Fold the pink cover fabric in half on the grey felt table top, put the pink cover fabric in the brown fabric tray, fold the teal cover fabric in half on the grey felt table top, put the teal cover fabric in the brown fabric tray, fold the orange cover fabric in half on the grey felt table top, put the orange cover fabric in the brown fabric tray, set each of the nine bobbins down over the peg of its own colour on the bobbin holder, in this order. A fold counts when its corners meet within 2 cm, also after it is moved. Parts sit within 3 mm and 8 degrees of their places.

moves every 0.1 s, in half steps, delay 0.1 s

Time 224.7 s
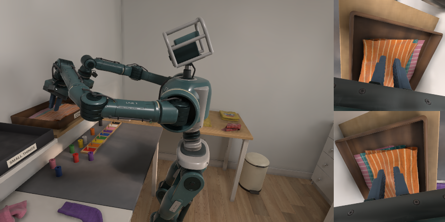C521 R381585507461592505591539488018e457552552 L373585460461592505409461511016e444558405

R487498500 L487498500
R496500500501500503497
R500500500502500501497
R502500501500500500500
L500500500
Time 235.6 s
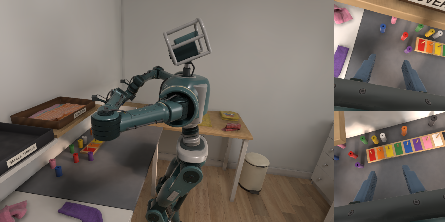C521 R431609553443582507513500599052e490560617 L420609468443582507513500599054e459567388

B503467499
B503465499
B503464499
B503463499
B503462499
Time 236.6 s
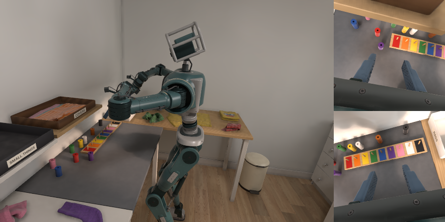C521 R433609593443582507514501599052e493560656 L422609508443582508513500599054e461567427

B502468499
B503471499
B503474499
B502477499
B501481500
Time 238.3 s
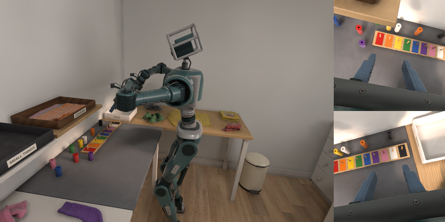C521 R435609616443582508514501599052e494560681 L423609531443582508513500599054e462567452

R500520500e500520500 L500520500e500520500
R500530500e500534500 L500532500e500534500
R500542500e500540500 L500542500e500540500
R500552500e500546500 L500552500e500546500
R500550500e500546500 L500550500e500546500
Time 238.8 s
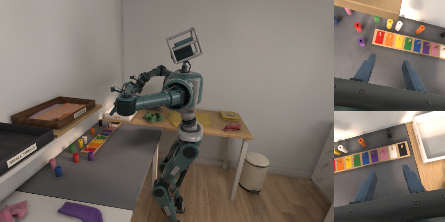C521 R435616616443582508514501599052e494567681 L423616531443582508513500599054e462573452

R500546500e500546500 L500546500e500546500
R500546500e500546500 L500546500e500546500
R500546500e500546500 L500546500e500546500
R500546500e500546500 L500546500e500546500
R500544500e500546500 L500544500e500546500
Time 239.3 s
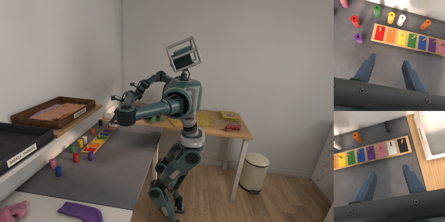C521 R435630616443582508514501599052e494579681 L423629531443582508513500599054e462586452

R500542500e500544500 L500542500e500544500
R500544500e500542500 L500544500e500542500
R500542500e500542500 L500542500e500542500
R500540500e500542500 L500542500e500542500
R500540500e500542500 L500542500e500542500
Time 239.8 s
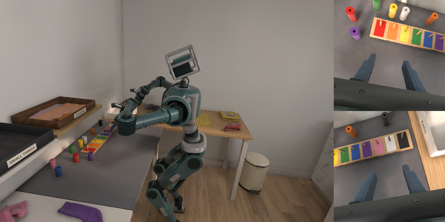C521 R435642616443582508514501599052e494591681 L423641531443582508513500599054e462598452

R500542500e500542500 L500542500e500542500
R500540500e500540500 L500540500e500540500
R500532500e500534500 L500532500e500536500
R500518500e500526500 L500520500e497528501
R500508500e500514500 Le497514501
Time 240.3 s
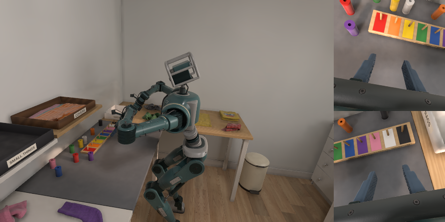C521 R435652616443582507514501599052e494602681 L423652531443582508513500599054e462609452

hold
hold
hold
hold
L490506502
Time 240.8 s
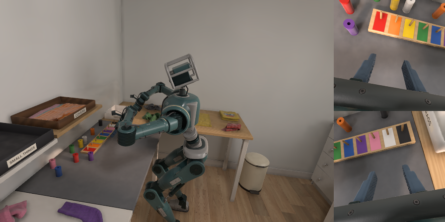C521 R435653616443582508514501599052e494604681 L423653531443582508513500599054e462611452

L477512507500502500500
L462520511500504500500
L449526514500506500500
L439528516500508500500
L438528519500508500500
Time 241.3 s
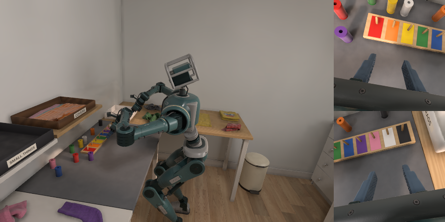C521 R435653616443582508514501599052e494604681 L413658534444582510517500599054e460613455

L437526521500506500500
L436522523501506503500
L433520524501508503500
L435520525500508500500
L434518526500508500500
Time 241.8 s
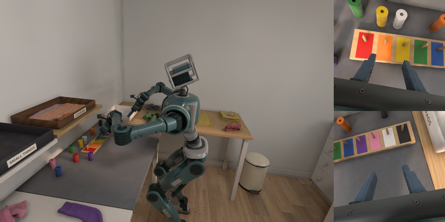C521 R435653616443582508514500599052e494604681 L396664540444582513523500597054e455616462

L436516527502506501500
L440512525502506501500
L445510523500506500500
L461506517499504502500
L477504511
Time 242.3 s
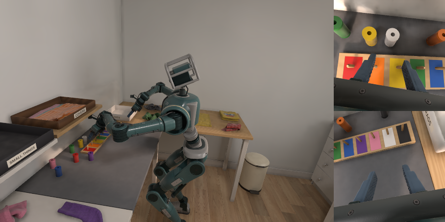C521 R435653616443582508514500599052e494604681 L380668546446582517529500596054e450618473

L489502504502502501500
hold
L500500500500500500500
hold
R501500503 L499500502500500500497
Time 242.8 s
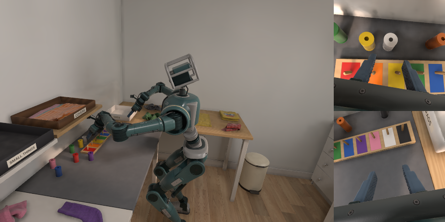C521 R435653616443582507514501599052e494604681 L378668547445582518530500595054e449619475

R502500514 L493502501
R503500526 L486504502500500500497
R504500537 L479506503
R505500545 L474508503e495496515
R507498550 L474508503
